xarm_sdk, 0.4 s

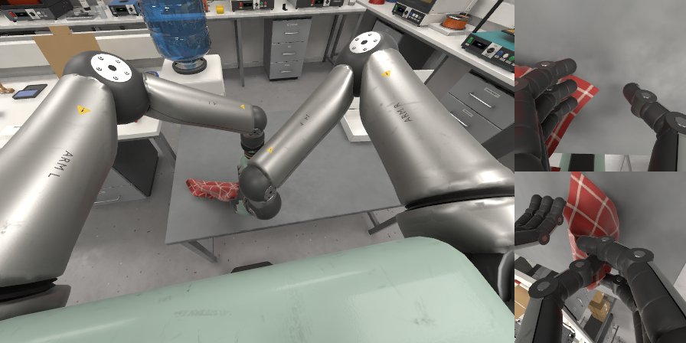R 401 -2 875, 50 24 -83, -87 7 -50, 0, tips 0 -6 143, 23 -12 141, 0 10 149, -23 1 145. L 512 -66 829, 0 0 -100, -4 -100 0, 48, tips 0 34 145, 23 -32 146, 0 -32 147, -23 -32 146. Base. Head -10 55. Camera 127 -13 1430, 56 -10 -82, -17 -98 0
right.set_servo_cartesian([401.2, -2.2, 875.4, -149.3, 13.9, -86.4])
right.set_gripper_position(0)
right.move_thumb(0.0, -6.4, 143.3)
right.move_index(23.0, -12.3, 140.7)
right.move_middle(0.0, 10.2, 148.7)
right.move_ring(-23.0, 0.9, 144.7)
left.set_servo_cartesian([512.2, -66.4, 828.9, 179.9, 0.0, -2.2])
left.set_gripper_position(324)
left.move_thumb(0.0, 33.6, 144.7)
left.move_index(23.0, -32.2, 146.3)
left.move_middle(0.0, -32.1, 146.6)
left.move_ring(-23.0, -32.1, 146.5)
base.move(0.0, 0.0, 0.0)
head.move(-10.0, 55.0)

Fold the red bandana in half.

right.set_servo_cartesian([400.5, -2.3, 876.1, -149.2, 13.9, -86.4])
right.move_thumb(0.0, 13.8, 131.2)
right.move_index(23.0, -12.4, 140.7)
right.move_middle(0.0, -9.4, 140.2)
right.move_ring(-23.0, -8.1, 140.1)
left.set_servo_cartesian([504.5, -60.8, 826.6, 179.9, 0.1, -16.0])
left.set_gripper_position(326)
left.move_thumb(0.0, 34.1, 144.8)
left.move_index(23.0, -32.5, 146.3)
left.move_middle(0.0, -32.4, 146.6)
left.move_ring(-23.0, -32.8, 146.5)
